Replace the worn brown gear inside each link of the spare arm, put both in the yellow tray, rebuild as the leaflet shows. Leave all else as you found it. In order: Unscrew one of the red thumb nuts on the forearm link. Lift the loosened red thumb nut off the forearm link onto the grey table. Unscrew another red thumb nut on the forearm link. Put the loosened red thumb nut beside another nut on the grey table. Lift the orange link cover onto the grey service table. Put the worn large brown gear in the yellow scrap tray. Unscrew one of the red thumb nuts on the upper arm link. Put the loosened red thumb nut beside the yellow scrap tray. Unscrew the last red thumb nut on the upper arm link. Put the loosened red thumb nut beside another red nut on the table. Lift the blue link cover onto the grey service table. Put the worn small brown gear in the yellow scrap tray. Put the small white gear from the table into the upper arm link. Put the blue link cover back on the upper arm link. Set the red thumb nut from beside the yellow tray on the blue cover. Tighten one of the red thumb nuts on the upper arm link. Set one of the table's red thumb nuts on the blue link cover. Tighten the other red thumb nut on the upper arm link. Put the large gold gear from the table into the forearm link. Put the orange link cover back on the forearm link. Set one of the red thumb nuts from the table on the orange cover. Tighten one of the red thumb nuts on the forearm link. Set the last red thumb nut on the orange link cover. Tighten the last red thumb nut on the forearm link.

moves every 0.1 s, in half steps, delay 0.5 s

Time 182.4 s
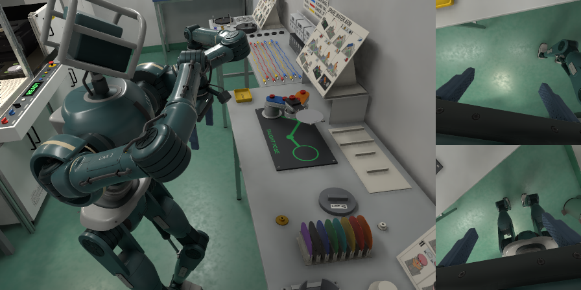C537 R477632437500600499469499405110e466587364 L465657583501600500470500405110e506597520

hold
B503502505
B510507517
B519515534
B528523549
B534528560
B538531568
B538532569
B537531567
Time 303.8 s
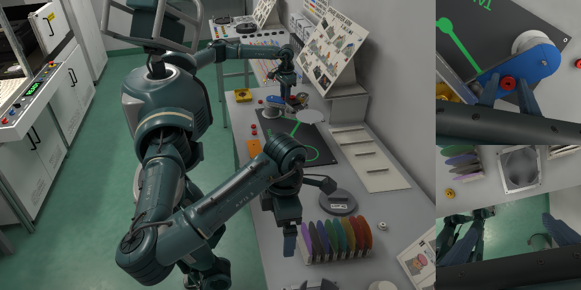C537 R521646363500600500508500400110e457619333 L560685576500600500468500595031e486628592

L500500500500612500500
L501500501500610500500
L500500500500610500500
L500500500501612499500
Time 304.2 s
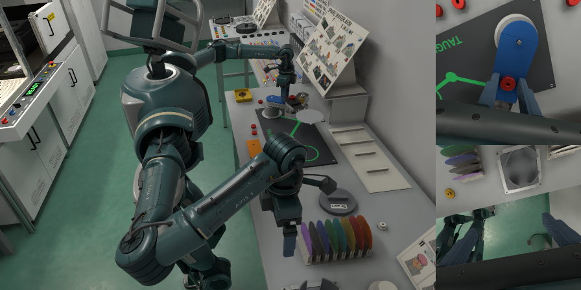C537 R521646363500600500508500400110e457619333 L560685576500600500556500583031e486628592

L500500500501612499500
L500500500500612500500
L500500500500610500500
L500500500500610500500
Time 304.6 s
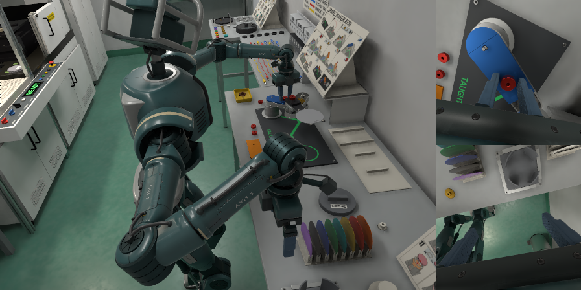C537 R521646363500600500508500400110e457619333 L560685577500600500599500516031e486627592

L500500500500612500500
L500500500500604500500e496492501
L500500500500566500500
L500500500500524500500
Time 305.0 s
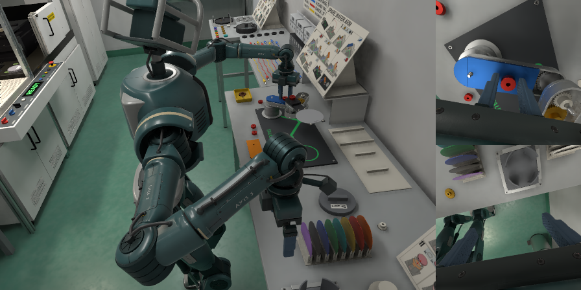C537 R521646363500600500508500400110e457619333 L560684577500600500585500447031e486627592

L500500500500504500500
hold
L500500500500500500479
hold
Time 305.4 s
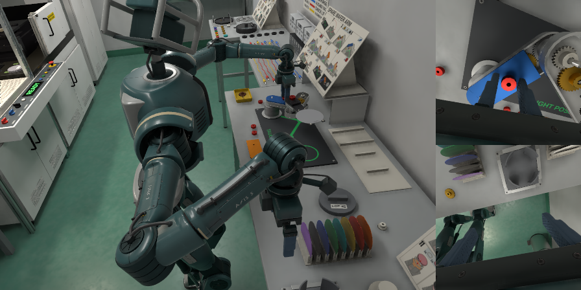C537 R521646363500600500508500400110e457619333 L560685577500600500520500402031e486627592

hold
hold
L499500501501492499500
L499500501500454500500
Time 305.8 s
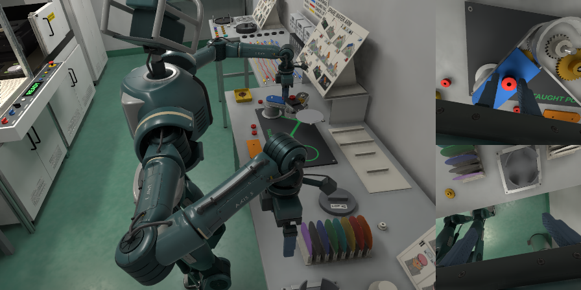C537 R521646363500600500508500400110e457618333 L560684577500600500500500400031e486626592

L499500501500412500500
L499500501499392501500
L499500501499390501500
L499500501499388501500
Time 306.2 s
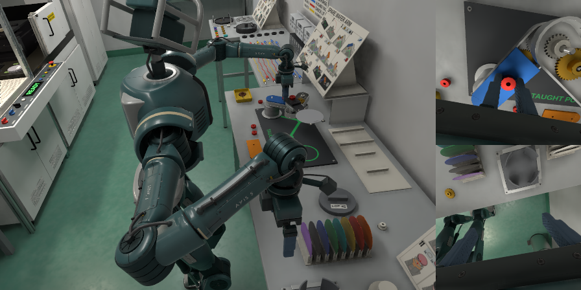C537 R521646363500600500508500400110e457618333 L560684576500600500500500400023e486626592

L499500501499388501500
L499500501499388501500
L499500501499390501500
L499500501499388501500e499496501
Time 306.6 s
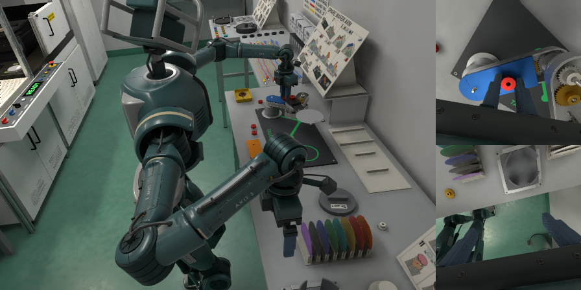C537 R521647363500600500508500400110e457618333 L560684576500600500550500414023e486627593

L500500500499388501500
L500500500499388501500
L500500500499390501500
L500500503499388501500
